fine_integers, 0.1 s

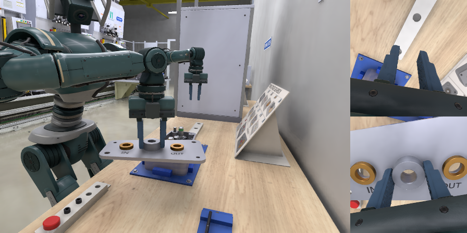R 457 -252 138, 1 0 -100, 90 44 1, 43. L 461 288 184, 1 0 -100, 97 26 1, 28. Base. Camera 655 -733 338, -27 93 -24, 96 28 3
45680,-25204,13780,16623,26562,81,4333,46148,28793,18436,19093,24886,89,2755,0,0,0

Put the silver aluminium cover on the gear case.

45743,-23201,14580,18697,25231,145,3353,46097,28822,18474,19089,24879,88,2755,-11,17,1
